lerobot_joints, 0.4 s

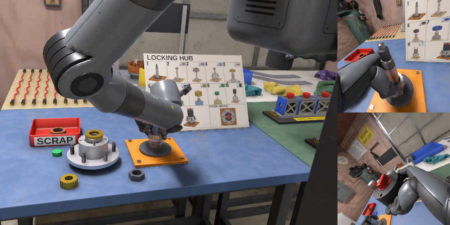R joints -66 62 11 124 12 30 114, 348 -352 345, 41 88 -26, 91 -42 0, 76, tips 9 1 123, 28 93 125, 6 95 125, -17 96 121. L joints 26 38 -80 94 -16 -50 124, 483 23 74, 11 -38 -92, -96 -26 -1, 44, tips 17 -12 124, 26 -72 125, 6 -74 124, -14 -43 57. Torso joints 911. Base. Camera -294 539 505, 76 -55 -36, -56 -83 8
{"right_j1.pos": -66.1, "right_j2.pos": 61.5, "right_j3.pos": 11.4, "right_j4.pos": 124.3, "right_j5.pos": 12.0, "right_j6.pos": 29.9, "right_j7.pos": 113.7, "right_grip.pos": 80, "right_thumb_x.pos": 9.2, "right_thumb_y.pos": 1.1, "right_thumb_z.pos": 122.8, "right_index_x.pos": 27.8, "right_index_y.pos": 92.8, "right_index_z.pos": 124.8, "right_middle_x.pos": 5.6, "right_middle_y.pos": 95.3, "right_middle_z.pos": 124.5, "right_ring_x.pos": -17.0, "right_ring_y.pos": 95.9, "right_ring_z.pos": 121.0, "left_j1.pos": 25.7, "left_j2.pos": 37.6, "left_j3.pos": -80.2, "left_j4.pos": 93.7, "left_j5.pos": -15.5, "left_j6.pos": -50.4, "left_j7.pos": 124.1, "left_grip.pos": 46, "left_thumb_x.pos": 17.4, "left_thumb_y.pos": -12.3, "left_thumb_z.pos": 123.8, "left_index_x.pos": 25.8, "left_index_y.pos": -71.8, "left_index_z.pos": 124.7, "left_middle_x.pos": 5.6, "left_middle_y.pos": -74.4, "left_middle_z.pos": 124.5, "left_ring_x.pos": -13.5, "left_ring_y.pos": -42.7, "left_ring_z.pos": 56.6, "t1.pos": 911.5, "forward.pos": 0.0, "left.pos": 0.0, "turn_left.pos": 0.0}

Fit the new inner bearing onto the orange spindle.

{"right_j1.pos": -66.5, "right_j2.pos": 61.5, "right_j3.pos": 11.8, "right_j4.pos": 124.7, "right_j5.pos": 11.9, "right_j6.pos": 29.7, "right_j7.pos": 113.8, "right_grip.pos": 64, "right_thumb_x.pos": 17.7, "right_thumb_y.pos": 43.0, "right_thumb_z.pos": 118.0, "right_index_x.pos": 25.8, "right_index_y.pos": 68.8, "right_index_z.pos": 124.7, "right_middle_x.pos": 4.6, "right_middle_y.pos": 81.2, "right_middle_z.pos": 123.6, "right_ring_x.pos": -15.9, "right_ring_y.pos": 90.4, "right_ring_z.pos": 121.3, "left_j1.pos": 24.7, "left_j2.pos": 36.1, "left_j3.pos": -80.1, "left_j4.pos": 90.0, "left_j5.pos": -17.5, "left_j6.pos": -48.2, "left_j7.pos": 125.4, "left_grip.pos": 31, "left_thumb_x.pos": 19.9, "left_thumb_y.pos": -46.1, "left_thumb_z.pos": 115.9, "left_index_x.pos": 24.8, "left_index_y.pos": -55.4, "left_index_z.pos": 120.0, "left_middle_x.pos": 5.6, "left_middle_y.pos": -60.9, "left_middle_z.pos": 120.3, "left_ring_x.pos": -13.4, "left_ring_y.pos": -42.4, "left_ring_z.pos": 56.9, "t1.pos": 911.7, "forward.pos": 0.1, "left.pos": 0.0, "turn_left.pos": 0.0}
